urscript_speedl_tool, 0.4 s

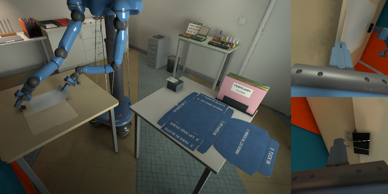R -930 809 901, -57 69 -44, 55 72 42, 0. L -681 820 1139, -58 61 -54, -45 -79 -42, 2. Base. Camera 856, 3 60 80, 100 -5 0

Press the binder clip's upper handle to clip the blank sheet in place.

speedl(in_tool([0.000, 0.000, 0.000, -0.01, -0.01, 0.01]), a=5) # right
rq_move(255) # right
speedl(in_tool([-0.001, 0.050, 0.066, 0.00, 0.00, 0.00]), a=5) # left
rq_move(255) # left
set_base([0.000, 0.000, 0.000])
